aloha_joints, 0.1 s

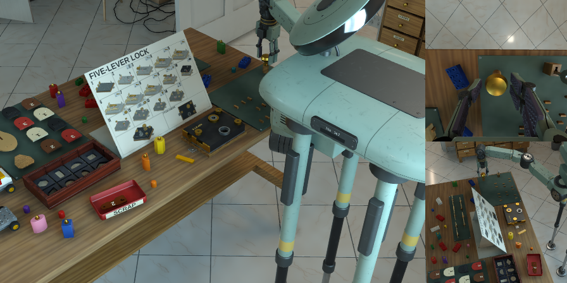R joints 68 101 -88 49 -83 98 71, 718 -461 878, 0 0 -100, -100 -1 0, 56. Torso joints 581. Base. Camera -488 1015 1960, 56 -54 -63, -70 -71 0
[1.184, 1.757, -1.541, 0.848, -1.448, 1.714, 1.238, 0.47, 0.581, 0.000, 0.000, 0.000]

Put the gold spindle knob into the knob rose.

[1.185, 1.758, -1.540, 0.848, -1.447, 1.714, 1.238, 0.27, 0.581, 0.000, 0.000, 0.000]
